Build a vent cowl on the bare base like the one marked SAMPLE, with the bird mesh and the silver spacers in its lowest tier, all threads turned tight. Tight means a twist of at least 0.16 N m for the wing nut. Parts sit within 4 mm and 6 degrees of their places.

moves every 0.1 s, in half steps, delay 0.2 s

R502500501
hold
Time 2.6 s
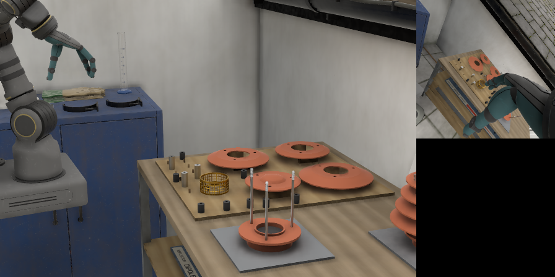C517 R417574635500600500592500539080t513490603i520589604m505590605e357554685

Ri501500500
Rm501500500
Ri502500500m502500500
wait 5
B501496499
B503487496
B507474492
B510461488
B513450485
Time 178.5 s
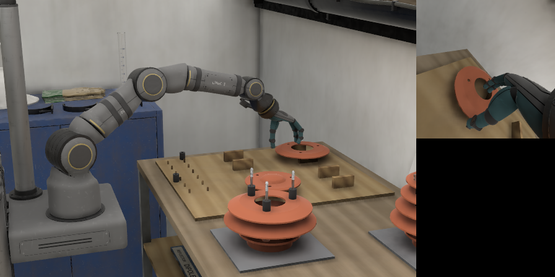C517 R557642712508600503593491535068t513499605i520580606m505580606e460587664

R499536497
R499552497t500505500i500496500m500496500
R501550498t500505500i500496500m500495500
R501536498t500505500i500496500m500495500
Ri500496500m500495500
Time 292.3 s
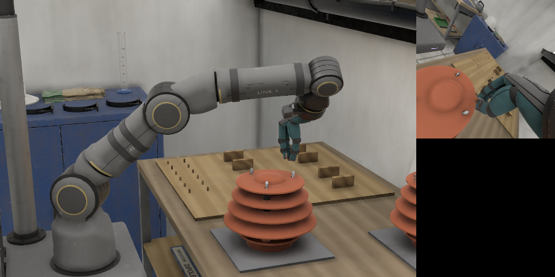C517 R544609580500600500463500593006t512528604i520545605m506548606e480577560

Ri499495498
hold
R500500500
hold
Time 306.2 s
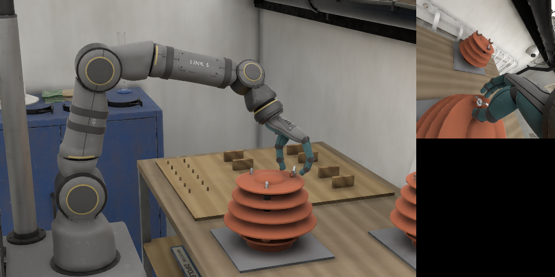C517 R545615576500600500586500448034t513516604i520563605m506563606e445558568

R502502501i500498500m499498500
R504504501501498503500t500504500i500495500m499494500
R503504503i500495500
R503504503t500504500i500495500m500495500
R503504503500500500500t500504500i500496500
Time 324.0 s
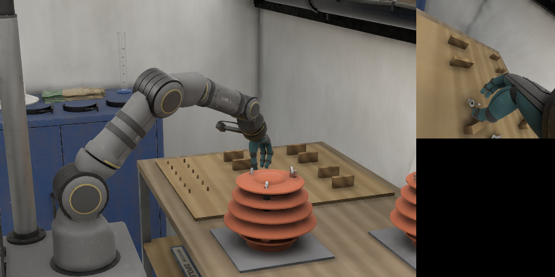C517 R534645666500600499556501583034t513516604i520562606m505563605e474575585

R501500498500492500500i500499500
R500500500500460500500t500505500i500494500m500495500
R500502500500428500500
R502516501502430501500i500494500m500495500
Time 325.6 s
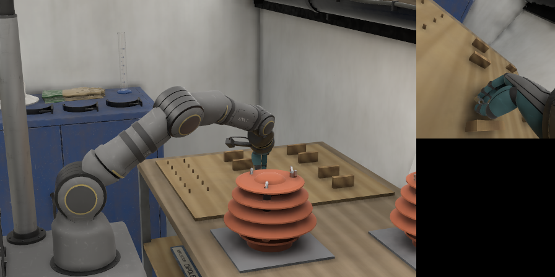C517 R534653666500600500524500597008t513526604i520547605m505548605e484585581

Rt501510497i498494498m499496498
Rt501511496i498493497m499495497
Rt502512496i498492497m499494497
R501496498t502513496
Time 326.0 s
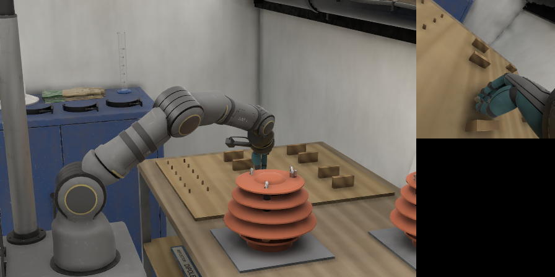C517 R534653666500600500524500597007t512527604i520546606m505548605e484585581

R501480498
R501462492
R499438472501496498500i498492497
R498424442501494498500t502514496
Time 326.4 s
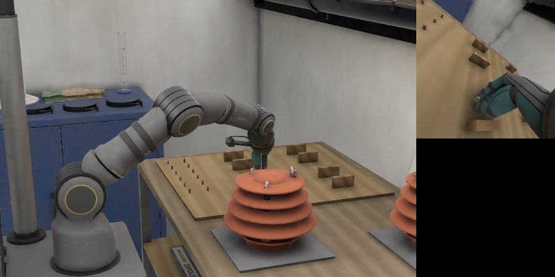C517 R534652666499600500524500597006t512528604i520546606m505548605e484585581

R496420408500490500500i498491497m500494498
R496426383500486500500e473454409
R495432366499484502500t502516495i498490496m500493497
R495436360500482500500
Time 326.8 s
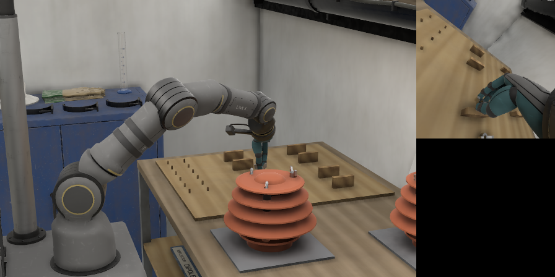C517 R534641657500600500521500598006t512528604i520546606m505548605e481579575

R494438357500482500500t503516494
R494438357500482500500
R494438355499482502500
R494438355499484502500
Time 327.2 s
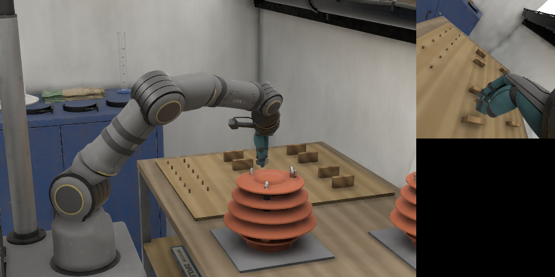C517 R533631636501600501512499599006t512528604i520545606m505548605e475572561

R494438355499484502500
R493438355499482502500
R493442355499482502500
R493446353499482502500
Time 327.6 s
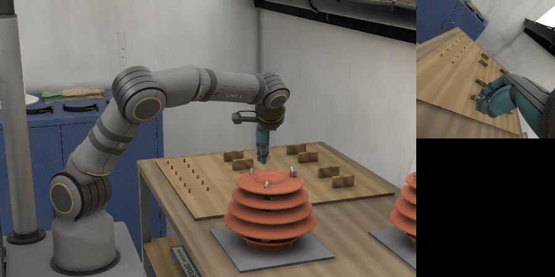C517 R532620611501600501502499600006t512528604i520545606m505548605e465568549

R494454351499482502500
R494460349500482500500
R496468345500482500500
R495474347500482500500e495522450
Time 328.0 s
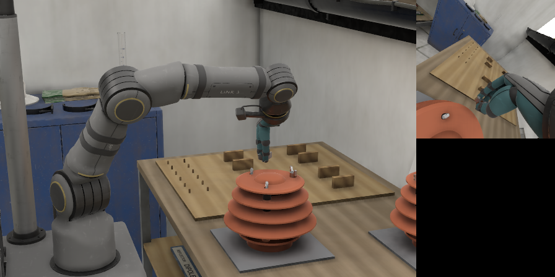C517 R531613592500600501494499600006t512528604i520545606m505548605e461567544

R496484358499482502500e502524454
R496492377499484502500e507526460
R497504411
R499512445
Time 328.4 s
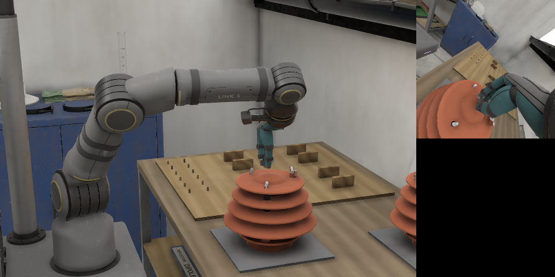C517 R530609569501600501484499599006t512528604i520545606m505548605e460569537

R499514472
hold
Ri497489496
hold
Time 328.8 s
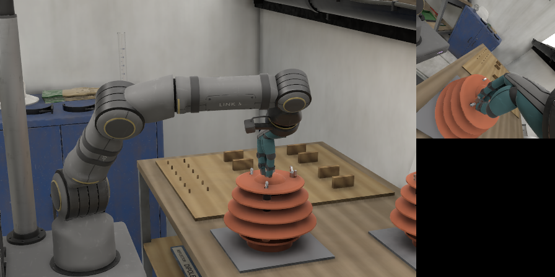C517 R530611560500600501481499598006t512528604i520545606m505548605e460572533

hold
hold
hold
hold
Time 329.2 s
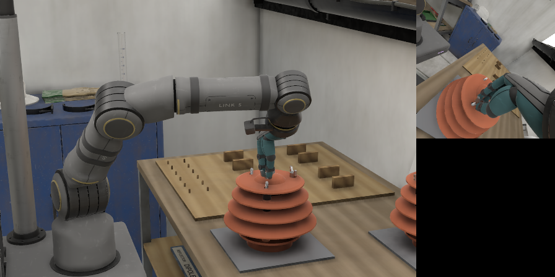C517 R530611560500600501481499598006t512528604i520545606m505548605e460572533

hold
R501500503
hold
hold
R502500501
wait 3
R497504501
R496508501
R495512503
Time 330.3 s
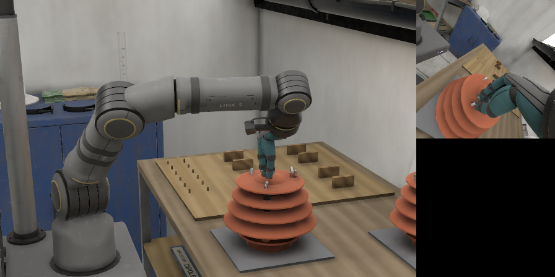C517 R530611560500600501481499598006t512528604i520545606m505548605e460572533

R497514501
R497514501
R500514500t503515495i498488494m500494497
R500514500
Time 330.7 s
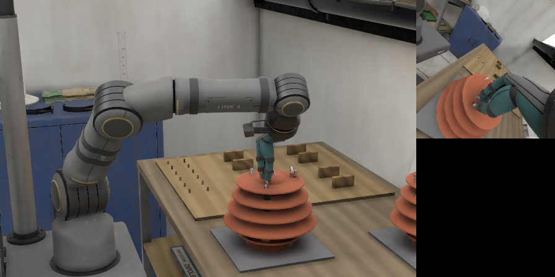C517 R529613560500600501481499598006t512528604i520545606m505548605e459572533

R500516500
hold
hold
hold
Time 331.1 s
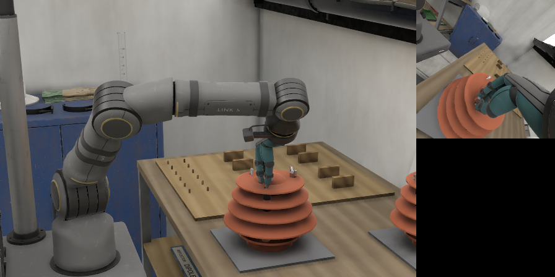C517 R529615560500600501481499598005t512528604i521543605m505548605e459572533

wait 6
R502498501500502500500
R502500501500520500500
R501500503500544500500
R501500503500580500500
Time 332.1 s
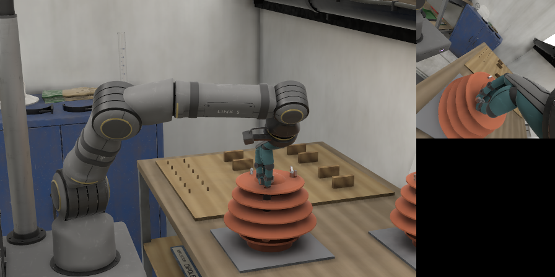C517 R529616560500600501481499598004t512528604i521542604m505548605e459572532

R501500503500610500500t504515495m500492497
R501500504500632500500
R501504503503642503500
R503510503501646503500
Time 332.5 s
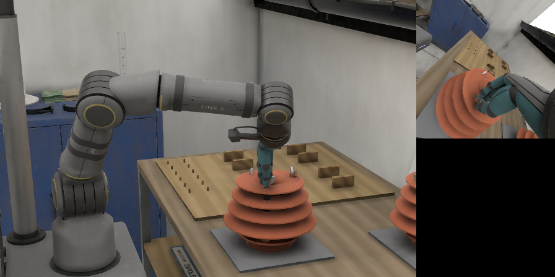C517 R529616560501600501514499599004t512528604i521542604m505548605e450566537

R506514500499646502500
R509514499498630499500t505515495i498497499m499489494
R507506498497606497500
R505504497499566497500t501516495i499499500m499492496
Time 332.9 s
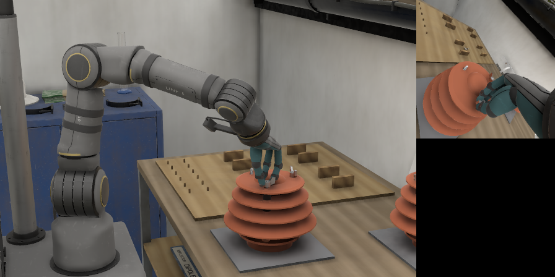C517 R529616561499600501577500563002t512528604i519538602m506549606e442558575

R503504497
R503504497500514500500
Rt501515495i499496498
hold
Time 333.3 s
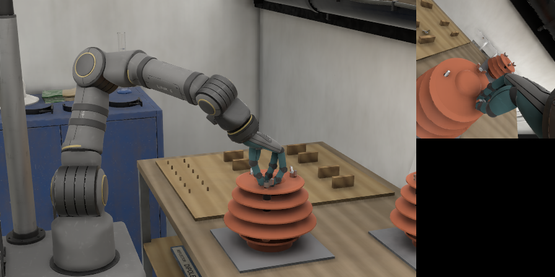C517 R529616561501600500598499521003t513529604i519539604m505549606e441566597

hold
R503504499t500512496i499497499m500493497
R500502500t500505499i499499500m500497499
R499500502t500499500i500501500m500501500
R500498500t500499500i500501500m500501500
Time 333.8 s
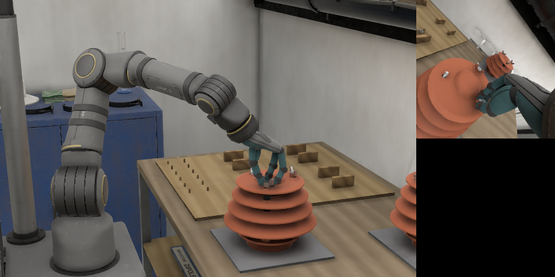C517 R529616561501600500598499519003t513529604i520539603m505549606e441566598

R501494498t500498500i500502500m500502500
R501492496t500498500i500503500m500502500
R502492494t500495499i501507500m500505499
R502494492501498498500t500490500i501515501m500510499
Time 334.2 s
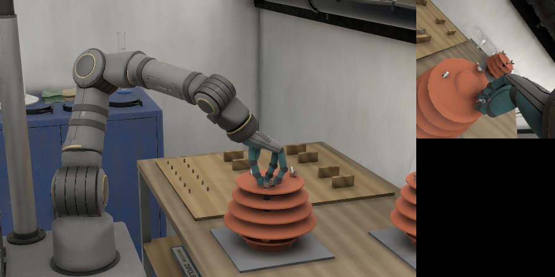C517 R529616561501600500598499519006t513527605i520540604m505552606e440566598

R502496492501498490500t500490500i500520500m500510499
R503496499503498478500i500522500m500507500
R505496518505498470500i499511500
R510494533507498466500t500499500i500502501e463508515
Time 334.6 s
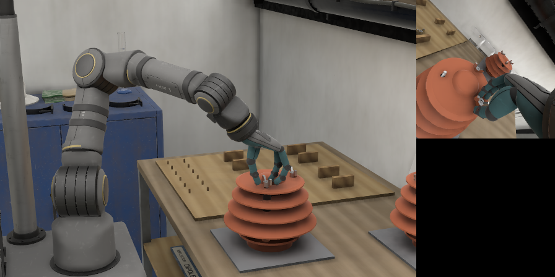C517 R529615560502600500598498519025t513519604i521554604m505560605e440566597

R524496537506490475500e482498498
R536498531503480484500e505484472
R546500513502472494500e526470439
R547500492501470498500
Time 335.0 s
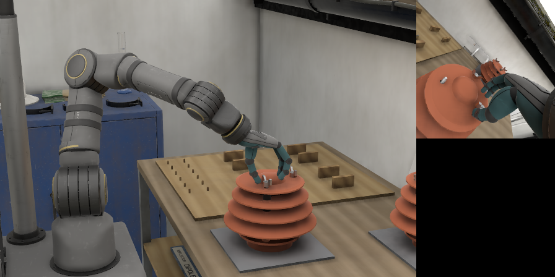C517 R531615564518598503596482520035t513516604i520564605m505563605e435566599

R534500473500470500500
R517498459501470498500
R495498458501468498500t498502500
R476498463501468498500
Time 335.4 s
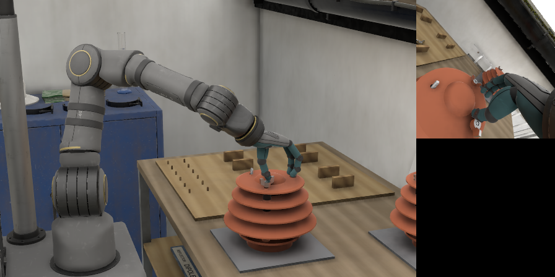C517 R538615564519598506592480534035t514515605i520563605m505563605e439562589

R459500478500468500500t496499500
R451502495500468500500t495497500
R455502521499468502500t497496500e494502513
R467500538500468500500t499497500e496502513
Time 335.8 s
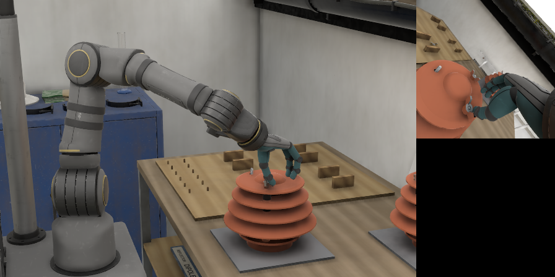C517 R536615559519598510585479549031t513519604i520563605m505563605e440559578

R488500549499468502500t501497500e501498496
R507500549501468503500
R526502538501468503500t503499500
R539500523502468501500t503501500
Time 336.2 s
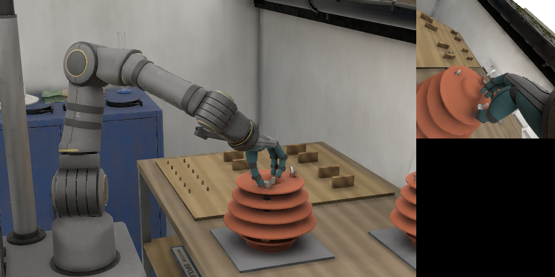C517 R530615563517598512575479562035t509515604i520563605m505563605e439559580

R542496501501468498500t503503500
R538494479501470498500
R523496461501470498500t500504500
R505500453501470498500t498502500
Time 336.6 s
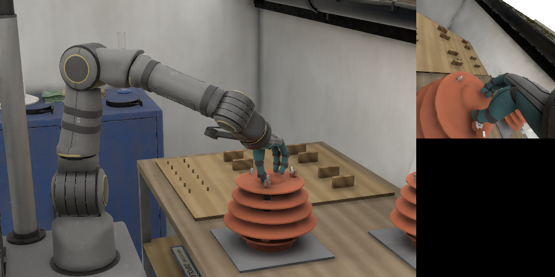C517 R534615568513598515564480575037t514513604i520563605m505563605e441557562

R482504458500468500500t496501500
R464502467500468500500
R453502489500468500500t497497501
R450500511500468500500t498496501
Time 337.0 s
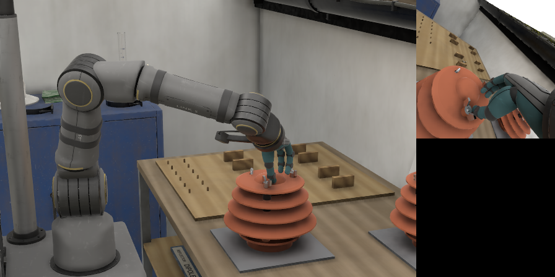C517 R535614563511598517550479584031t515520604i520563605m505563605e444561544

R460500533500468500500e494500500
R475500544500468500500t501497500
R499500548499468502500
R520498542500468500500t503500500
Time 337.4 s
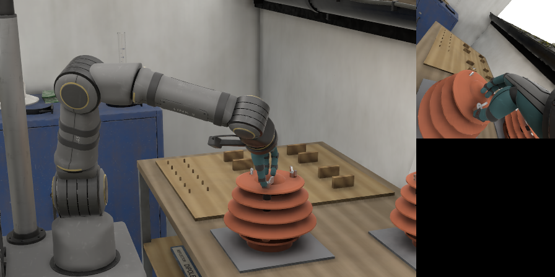C517 R528615563508598519535479591034t510516605i520563605m505563605e443561543

R536498526500468500500t503502500
R542500507500470500500t502504499
R539502483500470500500t499505499
R530502466500470500500t497503499
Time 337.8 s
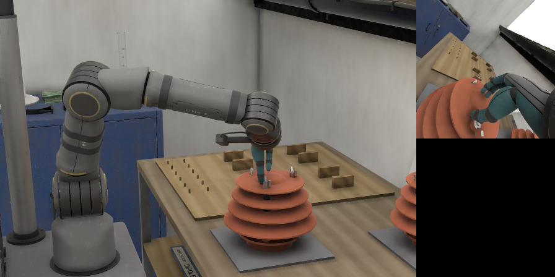C517 R529614569505598520519480596038t515512605i520563605m505563605e448564538

R509502454500470500500t496502500
R488502452500468500500t495499500
R468502462500468500500t496498500
R454500481500468500500t498497500
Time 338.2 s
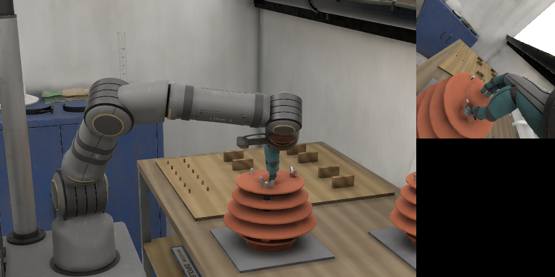C517 R533614566501598521503479598031t515519604i520563605m505563605e457571532

R451500503500468500500
R455500523499468502500t501497501
R471500539499468502500t502498501
R490500545499468502500t503499501
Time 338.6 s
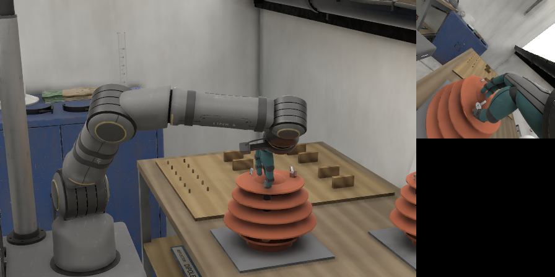C517 R528615561498598521486479597034t510517604i520563605m505563605e457572530

R514500542500468500500t503502500
R530500531500468500500t502503500
R541500511500470500500t500504499
R544500489500470500500
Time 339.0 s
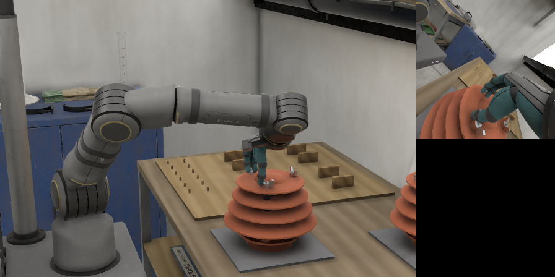C517 R524615567494598520470480593038t514512605i520563605m505563605e460573531

R533502469500470500500t497502499
R519502456500468500500t495500500
R495502452500468500500
R474500456500470500500t497498501
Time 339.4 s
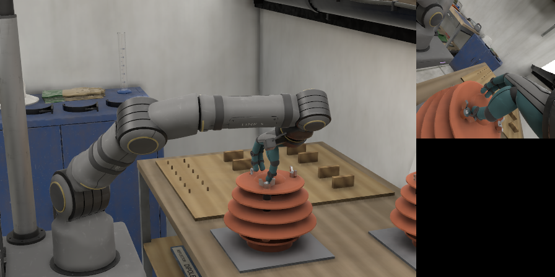C517 R530614567491598519455479587032t515518604i520563605m505563605e471580533

R458500474500478500500t499498501
R455500490498488499500
R470500496489494494500t502498500
R492500498481498487500t503499500
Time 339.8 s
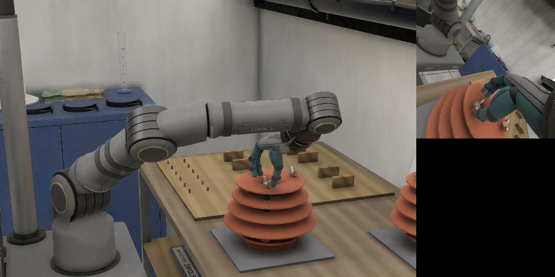C517 R528615561488598517442479579033t510517605i520563605m505563605e473583532

R520500498475500481500t504501500
R537500504473500479500t504502500
R535500503478500482500t502502500
hold
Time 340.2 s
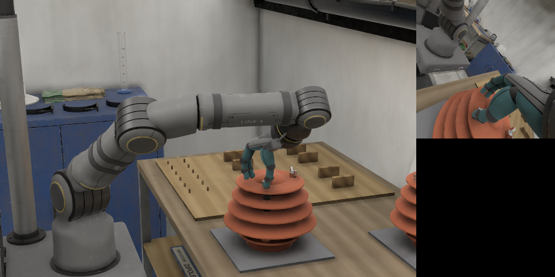C517 R525615560493599509439488578036t511514605i520563605m505563605e469578533

Rt500501500
hold
hold
hold
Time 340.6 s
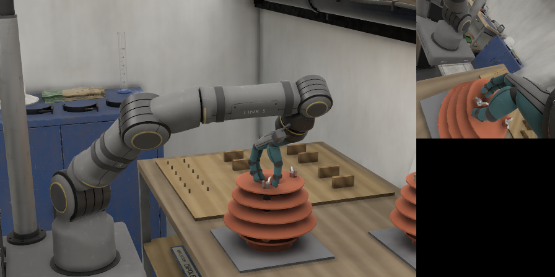C517 R530615560500600500438500579035t513516605i520563605m505563605e471578536

hold
R500500500500496500500t500506500i500496500m500495500
R498502499500492500500
R497502497499488502500i500496500m500495500
R497502497501488503500t500504500i500496500m500495500
R497504497t500501499i499500500m501500500
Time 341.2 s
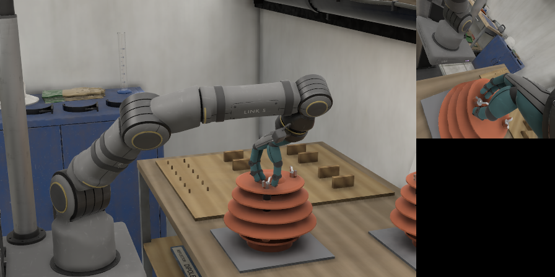C517 R530615560501600500437501578028t513520605i520560605m505560605e471578536

R498506499500494500500t500508498i499497500m500497499
R498508499t499501500i500498500m500499500
R500508500t500503499m500498499
R500506500500500500500t501509497i500495498m500494498
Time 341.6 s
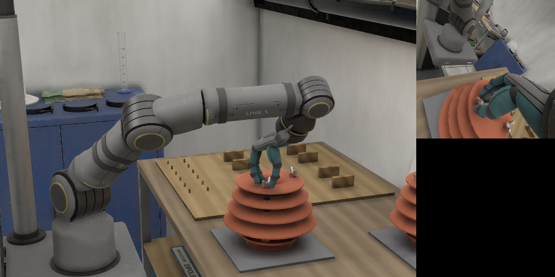C517 R529616559500600500433500575021t513524604i520558605m505557605e472578536

Rt500498500i500499500m500500501
Rm500501501
Rt499494502
hold
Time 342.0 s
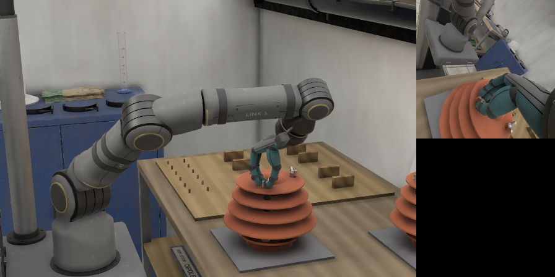C517 R529617559500600500433500574012t514528603i520553604m505552604e472578536

Rt500499500
R502500501500504500500t500503500i500498500m500498500
R502500501500524500500t500505499i500499500
R500498500500548500500t501511497i499496499m500495498
R499498502500584500500t500502500i500499500m500499500
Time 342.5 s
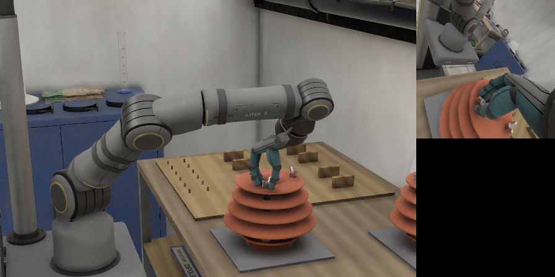C517 R529617559500600500433500574019t513523604i520555605m505555605e472578536

R499498504500612500500t501507498i499496499m500497499
R499498504500632500500t501511497i499495499m500495498e384426519
R499498504502640501500t501510497
R500498506503642499500t501507498i500499500m500496499
